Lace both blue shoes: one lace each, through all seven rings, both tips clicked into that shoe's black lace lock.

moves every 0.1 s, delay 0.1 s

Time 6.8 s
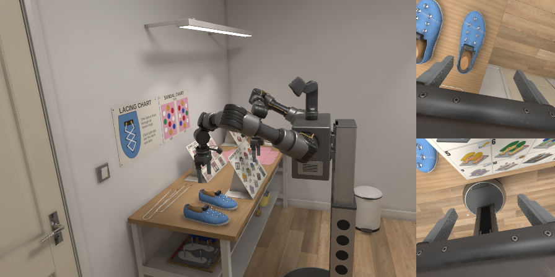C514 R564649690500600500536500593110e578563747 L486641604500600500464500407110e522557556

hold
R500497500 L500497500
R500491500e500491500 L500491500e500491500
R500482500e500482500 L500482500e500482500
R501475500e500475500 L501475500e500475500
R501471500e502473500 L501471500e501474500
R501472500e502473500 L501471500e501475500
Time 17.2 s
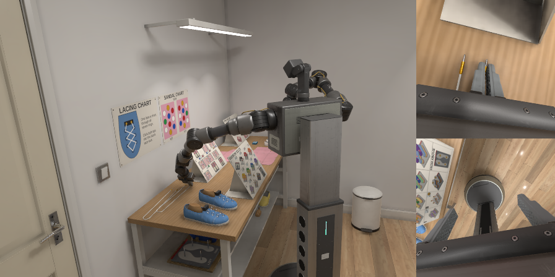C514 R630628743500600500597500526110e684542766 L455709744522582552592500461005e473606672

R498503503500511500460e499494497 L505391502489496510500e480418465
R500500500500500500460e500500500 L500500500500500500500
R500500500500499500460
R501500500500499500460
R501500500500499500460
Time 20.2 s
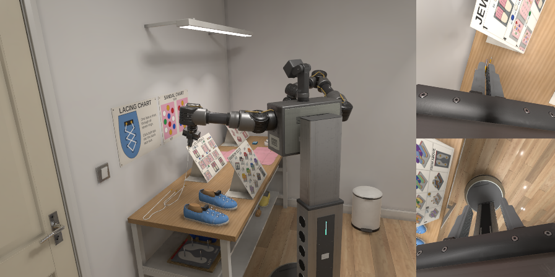C514 R630628743500600500597500525050e684542766 L458634743476589540589537472005e468568656

L502450501501497510500
L502451500501497510500e507473507
L502450501502497510500e509469505
L502450501503497510500e510466501
L502449500504498509500e512465498
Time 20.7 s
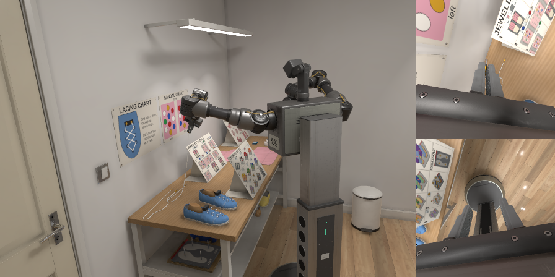C514 R630628743500600500597500526050e684542766 L459610743460582541583552478005e471556658

L503448500505498509500e511469496
L502447500507499509500e510474494
L502460500506499507500e507482495
L500479500
hold
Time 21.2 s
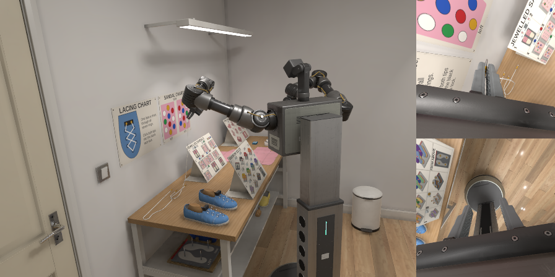C514 R630628743500600500597500525050e684542766 L460587743448572547575564485005e476542655

hold
hold
hold
hold
L502500499
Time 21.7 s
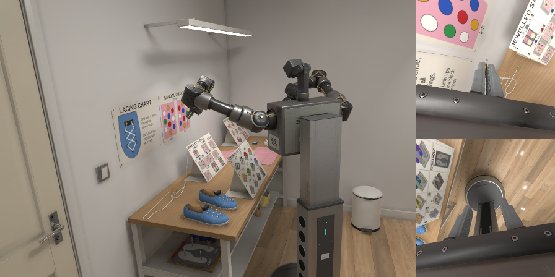C514 R630628743500600500597500526050e684542766 L460587743448572547575564485005e476541655

L501500499
hold
hold
hold
hold
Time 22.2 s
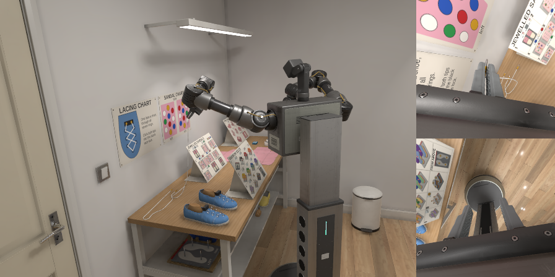C514 R630628743500600500597500526050e684542766 L460587743448572547575564485005e476541655

hold
hold
hold
R497504503500513500500e497493496 L501490500502500501500
R494507506499527501500e497494497 L501478500504501502500e504492493
R492510509499540501500 L502461500507501503500e505488488
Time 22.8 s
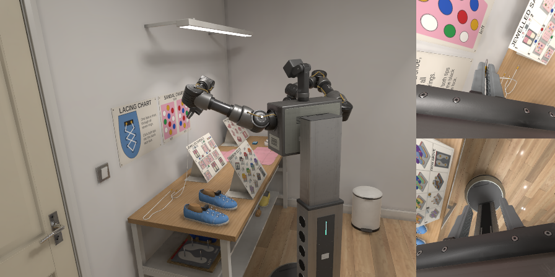C514 R629628744500600500598500521050e683541766 L460586743448571547575564486005e476541655

R491512510499547502500 L502451499510501504500e506487485
R491514510499550502500 L504444500512501504500e506488484
R490513511500550502500 L503443500512502504500e506488485
R489513511499551502500 L503442500511502504500
R489513511499551502500 L502442500511502505500
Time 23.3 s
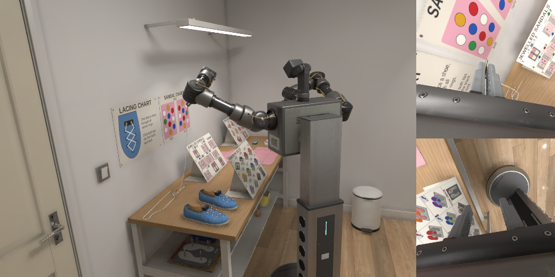C514 R625634748497600499585502448050e681545768 L461563743446560559571570495005e479535648

R489514511498551502500 L502442500512501505500
R489513511498550502500 L502442500512501505500
R489513511498550502500 L503442500512501504500e508488491
R490513511498550502500e495511503 L503442499512502504500e509488491
R490513511497551502500e494502500 L503442499512502505500e509488492
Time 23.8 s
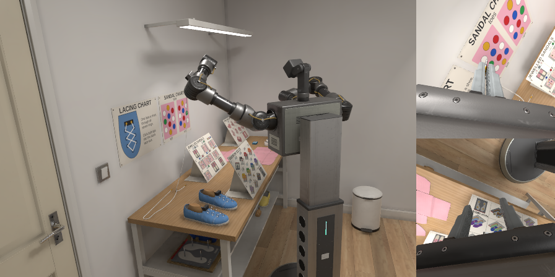C514 R619641754494600500516501401050e679553770 L462535743444543571566575507005e482530644

R490513510497551502500e494503500 L503442499512502505500
R489513511496551502500e494509502 L503441499512502505500
R489513511496550502500 L503441499512501504500
R490513512496550502500 L503442499512501504500
R490513511496550502500 L504442500512502505500
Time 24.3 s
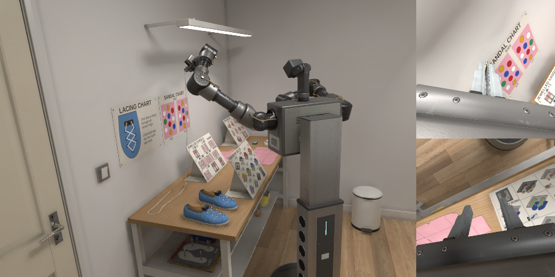C514 R614647759492600500436495423050e676557771 L464507742444524579561576520005e486524642

R490513511495551503500 L503442499512502505500e506493506
R489513510495550503500 L503442498512501505500e505494511
R489514510495551502500 L503441498513501504500e504495516
R489513511495550502500 L503441498512502505500e505494517
R489513511494550502500 L503443498512502505500e506493517
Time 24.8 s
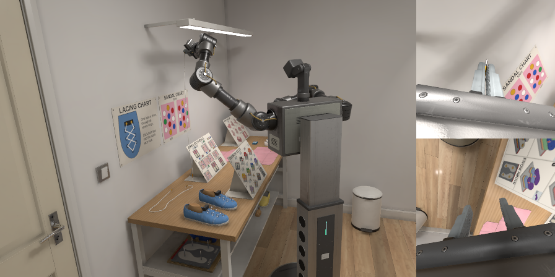C514 R609654765488599501401489498050e674567773 L465478742445504583557575534005e490519646

R489513511494550503500 L503444498512501505500e508492519
R490512510494549503500 L508445495508502498500e518481521
R496510507495545503500 L514450491502504491500e527469522
R506492490503483500500 L517486495501502502500
L509498499496497501500
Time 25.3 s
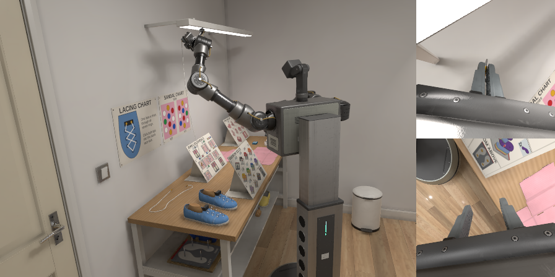C514 R603661771486599501432489573050e672576774 L463463741448478582546574549005e485526648

hold
R502502503 L496508510493495497500
R500502505 L495508514
R500502502 L494504506496498497500
L496504501
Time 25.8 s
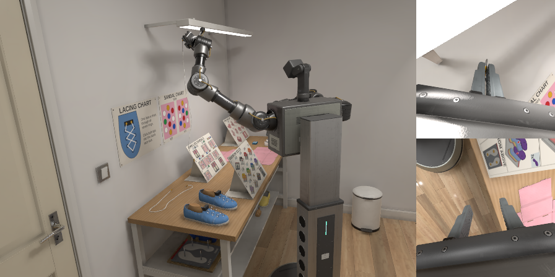C514 R605658768487599502414488549050e673573774 L466461739451474583546574550005e484527647

hold
R501499499 L499502497497498497500
hold
hold
hold
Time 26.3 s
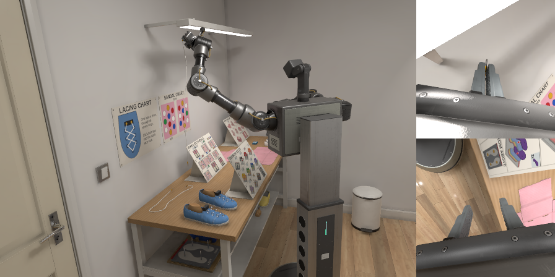C514 R606658768487599502414487549050e673573774 L465462739449476583546574549005e484527647

L499502502
hold
hold
hold
hold
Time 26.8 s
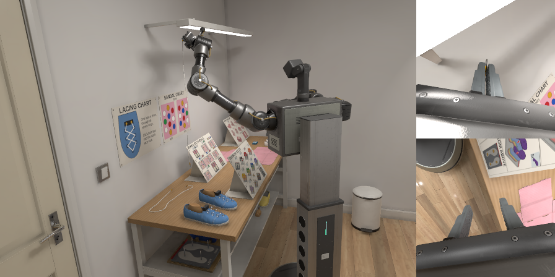C514 R606658768487599502414488549050e673573774 L465462739449477583547574549005e485526647

hold
hold
hold
hold
hold
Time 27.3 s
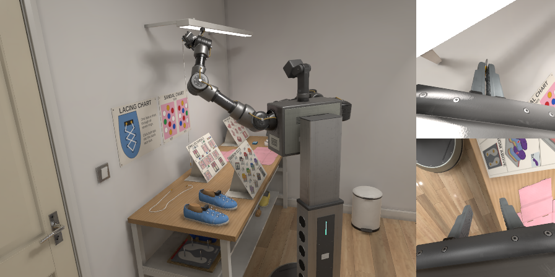C514 R606658768487599502414488549050e673573774 L465462739449477583547574549005e485526647

hold
hold
hold
hold
hold
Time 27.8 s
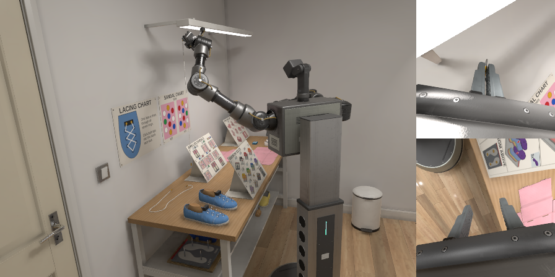C514 R606658768487599502414488549050e673573774 L465462739449478583547574549005e485526647

hold
hold
hold
hold
hold
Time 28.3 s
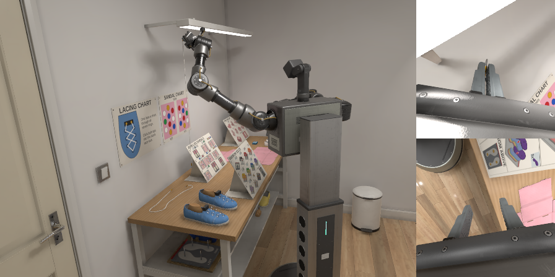C514 R606658768487599502414488549050e673573774 L465462739449478583547574549005e485526647

hold
hold
hold
hold
hold
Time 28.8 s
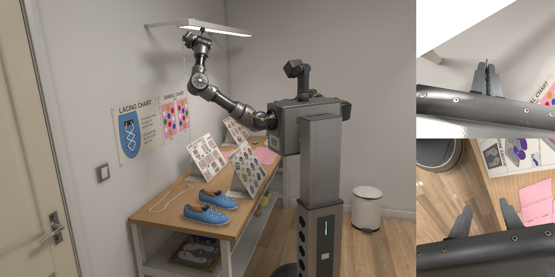C514 R606658768487599502414488549050e673573774 L465462739449478583547574549005e485526647

hold
hold
hold
hold
hold
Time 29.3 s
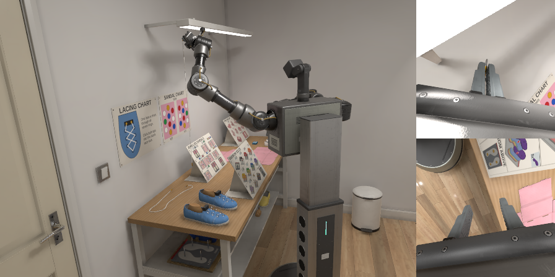C514 R606658768487599502414488549050e673573774 L465462739449478583547574549005e485526647

hold
hold
hold
hold
hold
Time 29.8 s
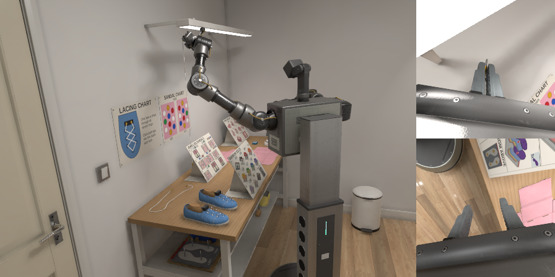C514 R606658768487599502414488549050e673573774 L465462739449477583547574549005e485526647

hold
hold
hold
hold
hold
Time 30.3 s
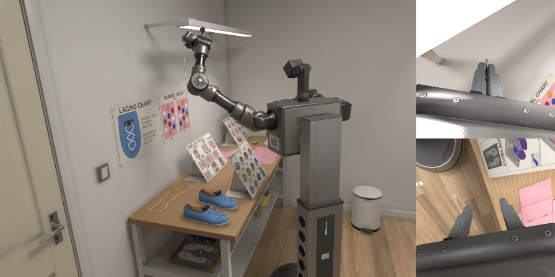C514 R606658768487599502414488549050e673573774 L465462739449477583547574549005e485526647

hold
hold
hold
hold
hold
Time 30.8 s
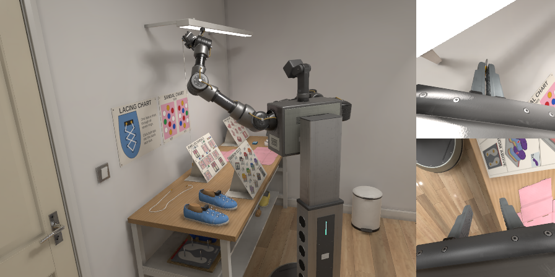C514 R606658768487599502414488549050e673573774 L465462739449478583547574549005e485526647

hold
hold
hold
hold
hold
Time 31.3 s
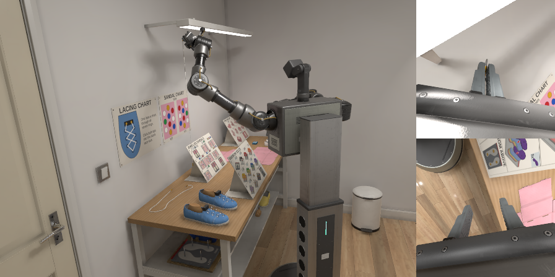C514 R606658768487599502414488549050e673573774 L465462739449477583547574549005e485526647

hold
hold
hold
hold
hold
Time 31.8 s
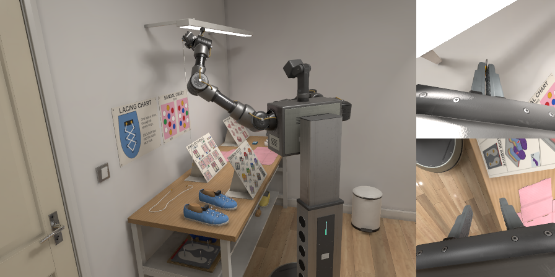C514 R606658768487599502414488549050e673573774 L465462739449478583547574549005e485526647

hold
hold
hold
hold
hold
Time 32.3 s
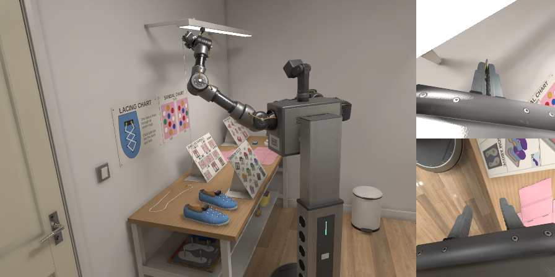C514 R606658768487599502414488549050e673573774 L465462739449478583547574549005e485526647

hold
hold
hold
hold
hold
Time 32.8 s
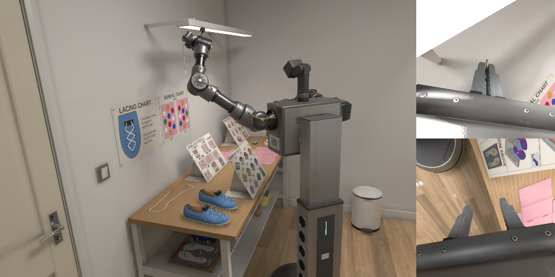C514 R606658768487599502414488549050e673573774 L465462739449478583547574549005e485526647

hold
hold
hold
hold
hold
hold
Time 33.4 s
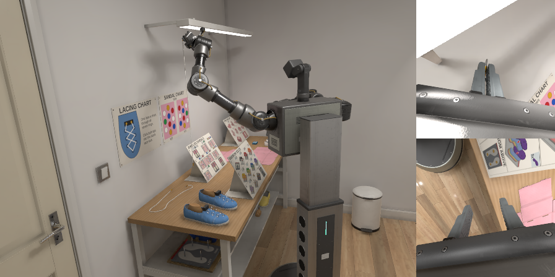C514 R606658768487599502414488549050e673573774 L465462739449478583547574549005e485526647

hold
hold
hold
hold
hold
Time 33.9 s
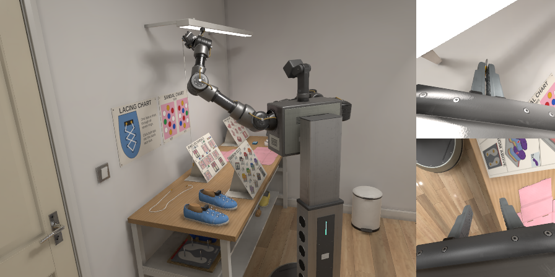C514 R606658768487599502414488549050e673573774 L465462739449478583547574549005e485526647

hold
hold
hold
hold
hold
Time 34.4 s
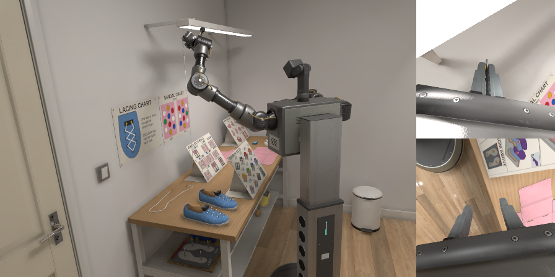C514 R606658768487599502414488549050e673573774 L465462739449478583547574549005e485526647

hold
hold
hold
hold
hold
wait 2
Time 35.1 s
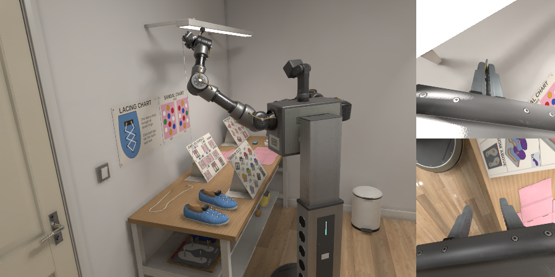C514 R606658768487599502414488549050e673573774 L465462739449478583547574549005e485526647

hold
hold
hold
hold
hold
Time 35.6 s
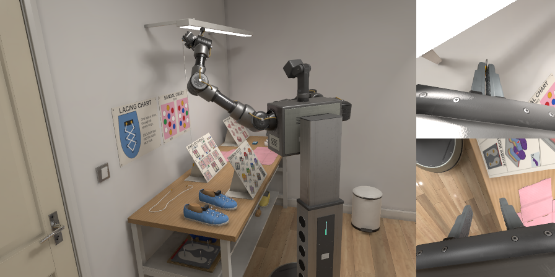C514 R606658768487599502414488549050e673573774 L465462739449478583547574549005e485526647

hold
hold
hold
hold
hold
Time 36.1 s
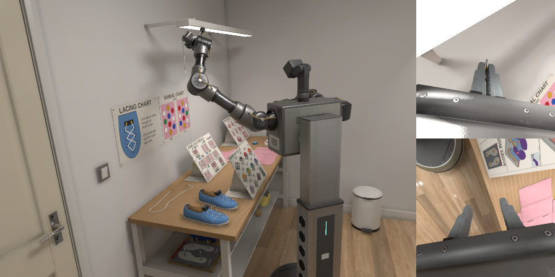C514 R606658768487599502414488549050e673573774 L465462739449478583547574549005e485526647

hold
hold
hold
hold
hold
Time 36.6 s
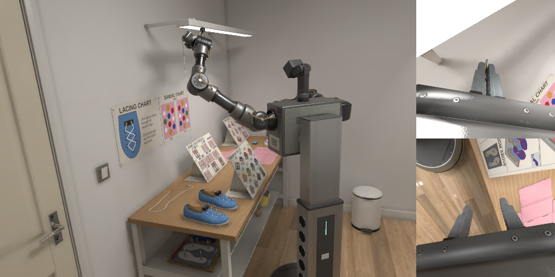C514 R606658768487599502414488549050e673573774 L465462739449477583547574549005e485526647

hold
hold
hold
hold
hold
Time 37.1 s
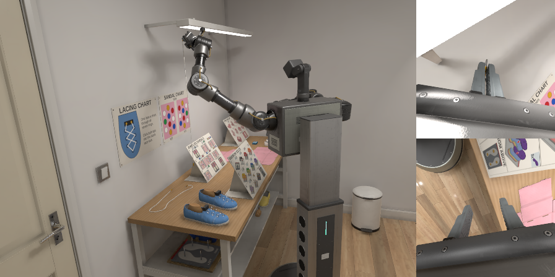C514 R606658768487599502414488549050e673573774 L465462739449477583547574549005e485526647

hold
hold
hold
hold
hold
hold
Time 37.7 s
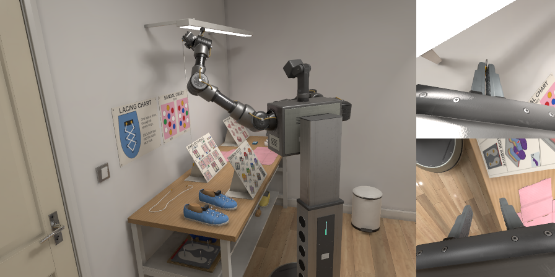C514 R606658768487599502414488549050e673573774 L465462739449477583547574549005e485526647

hold
hold
hold
hold
hold
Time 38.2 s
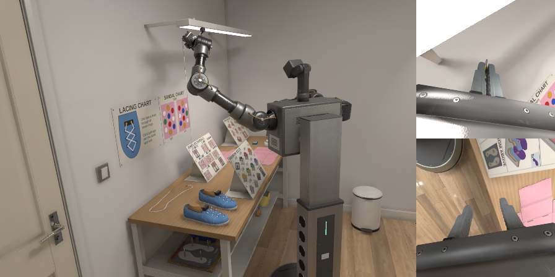C514 R606658768487599502414488549050e673573774 L465462739449477583547574549005e485526647

hold
hold
hold
hold
hold
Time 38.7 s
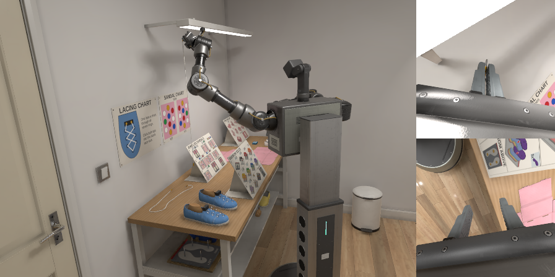C514 R606658768487599502414488549050e673573774 L465462739449477583547574549005e485526647

hold
hold
hold
hold
hold
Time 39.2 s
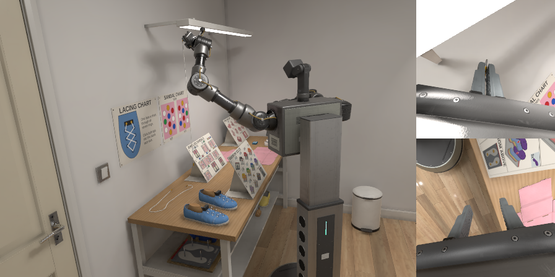C514 R606658768487599502414488549050e673573774 L465462739449478583547574549005e485526647

hold
hold
hold
hold
hold
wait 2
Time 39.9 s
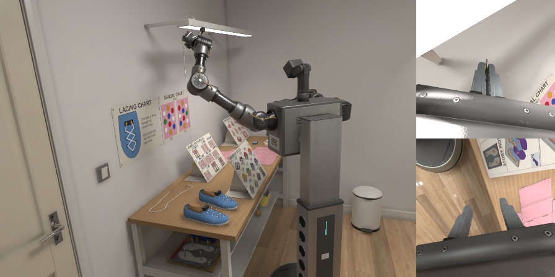C514 R606658768487599502414488549050e673573774 L465462739449477583547574549005e485526647

hold
hold
hold
hold
hold
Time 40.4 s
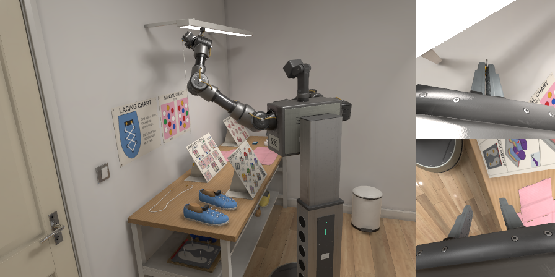C514 R606658768487599502414488549050e673573774 L465462739449477583547574549005e485526647

hold
hold
hold
hold
hold
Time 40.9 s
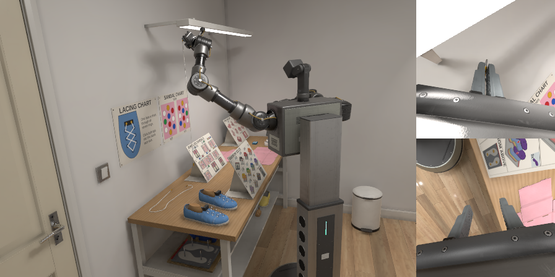C514 R606658768487599502414488549050e673573774 L465462739449477583547574549005e485526647

hold
hold
hold
hold
hold
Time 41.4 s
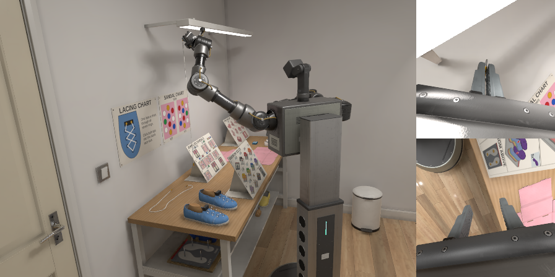C514 R606658768487599502414488549050e673573774 L465462739449478583547574549005e485526647

hold
hold
hold
hold
hold
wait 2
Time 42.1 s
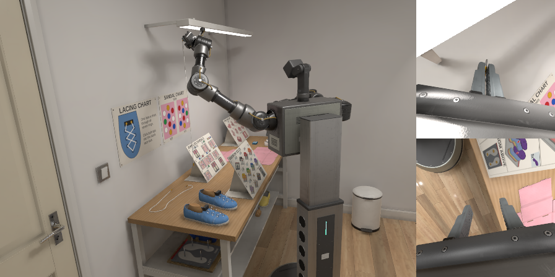C514 R606658768487599502414488549050e673573774 L465462739449477583547574549005e485526647

hold
hold
hold
hold
hold
hold
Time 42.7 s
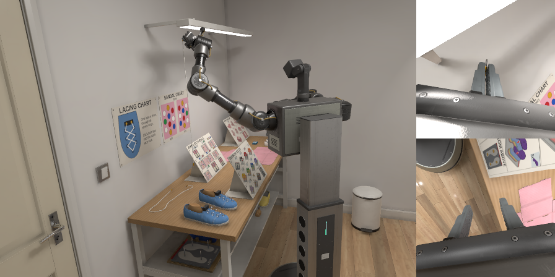C514 R606658768487599502414488549050e673573774 L465462739449478583547574549005e485526647

hold
hold
hold
hold
hold
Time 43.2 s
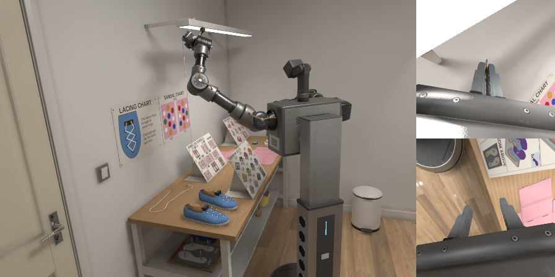C514 R606658768487599502414488549050e673573774 L465462739449478583547574549005e485526647

hold
hold
hold
hold
hold
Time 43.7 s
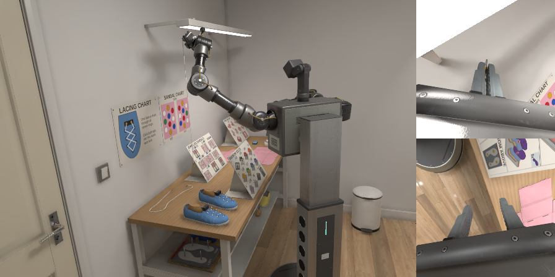C514 R606658768487599502414488549050e673573774 L465462739449477583547574549005e485526647

hold
hold
hold
hold
hold
